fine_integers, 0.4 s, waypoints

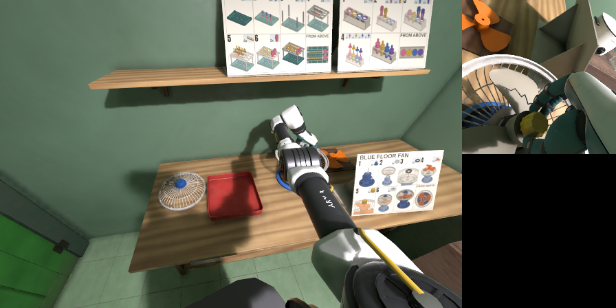R 511 -608 213, 0 0 -100, -51 -86 0, 28, tips 15 23 124, 24 66 126, 7 67 126, -10 40 66, -21 39 60. Base. Camera 72 -37 704, 72 -29 -63, -37 -93 0
51087,-60835,21319,-30276,8305,-25,2826,1493,2301,12437,2400,6586,12550,669,6669,12557,-965,4023,6588,-2109,3860,5982,0,0,0

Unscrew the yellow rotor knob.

51146,-60815,21308,-30485,7418,4,863,2003,6908,10405,2093,4506,11722,507,4602,11536,-964,4025,6199,-2010,3901,5569,-1,-2,1
